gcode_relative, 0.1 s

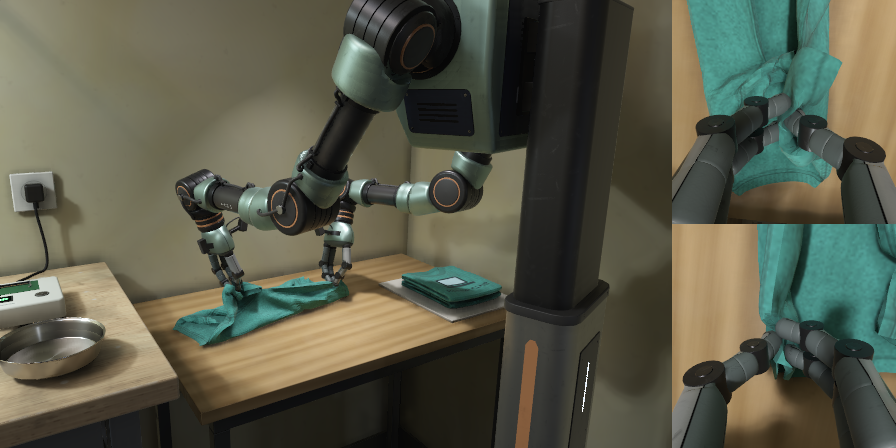R 478 -120 52, -15 37 -92, 98 -7 -19, 0, tips 0 -10 146, 12 2 146, -12 4 146. L 544 146 96, -11 -28 -95, -98 16 7, 0, tips 0 8 145, 12 -3 147, -12 -5 145. Base. Camera -364 858 520, 63 -74 -24, -76 -65 1

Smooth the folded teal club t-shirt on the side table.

T1 G91 G1 X1.7 Y-0.4 Z-3.1 A0.1 B0.8 C0.0 S0.0
T2 G91 G1 X5.1 Y-0.2 Z-6.8 A0.7 B0.3 C-1.0 S0.0
